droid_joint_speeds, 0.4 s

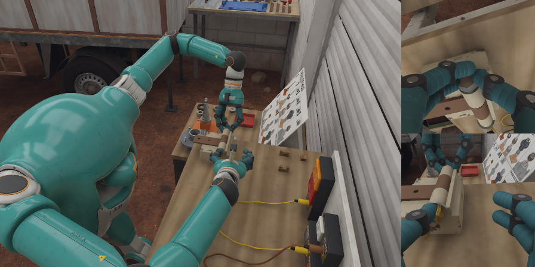R joints 101 35 -79 98 139 -17 34, 409 228 84, -15 95 -29, 99 16 0, 59, tips 0 -42 146, 12 34 146, -12 34 147. L joints -36 99 62 116 -60 80 12, 345 377 64, 5 -34 -94, 97 -19 12, 4, tips 0 13 145, 12 -1 142, -12 -15 147. Torso joints 429. Base. Camera 563 -453 692, -29 74 -61, 93 37 0

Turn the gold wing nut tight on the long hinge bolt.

[0.00, 0.04, -0.01, 0.07, 0.00, 0.02, 0.02, 0.75, 0.000, 0.010, -0.003, 0.000, 0.000, 0.000, 0.000, 0.000, 0.000, 0.00, 0.00, 0.00, 0.00, 0.00, 0.00, 0.00, 1.00, 0.000, 0.017, 0.007, 0.000, 0.000, 0.000, 0.000, -0.024, 0.010, 0.000, 0.000, 0.000, 0.000]
